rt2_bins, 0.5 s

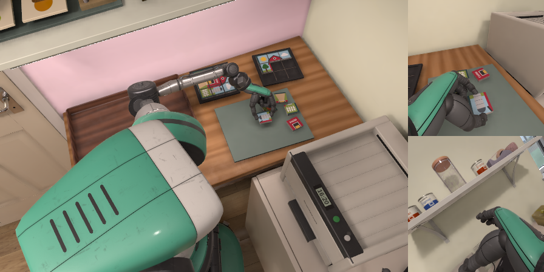R 518 -148 379, 60 79 -15, 79 -56 26, 96, tips 15 -12 123, 21 106 124, 4 106 125, -13 107 122, -28 104 102. L 335 492 49, 11 -60 -79, -98 -18 0, 28, tips 15 -16 124, 15 -73 125, 6 -44 64, -10 -41 57, -21 -41 52. Base. Camera 152 -181 1096, -4 50 -87, 100 -4 -7

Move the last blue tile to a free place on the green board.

0 128 128 128 128 128 128 0 128 128 128 128 128 128 128 128 128 128 128 128 128 128 128 71 144 121 129 127 58 220 128 128 128 128 128 128 128 127 128 127 127 127 128 127 127 128 128 128
